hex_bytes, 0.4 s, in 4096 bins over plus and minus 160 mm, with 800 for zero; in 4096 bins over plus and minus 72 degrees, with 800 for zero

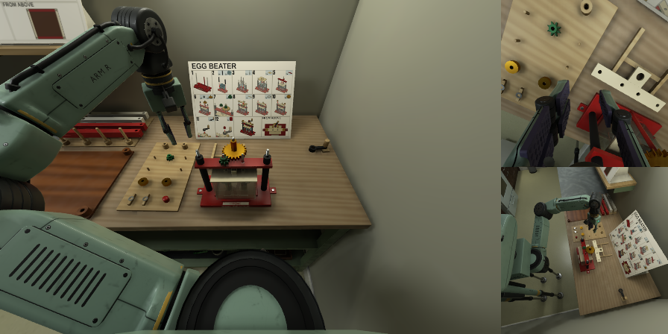R -214 310 414, 0 100 0, 88 0 48, 38. Base. Head 0 48. Camera 474, 0 74 67, 100 0 0

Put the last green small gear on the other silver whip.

A2569DA0D8007FC641AFB800800800800800
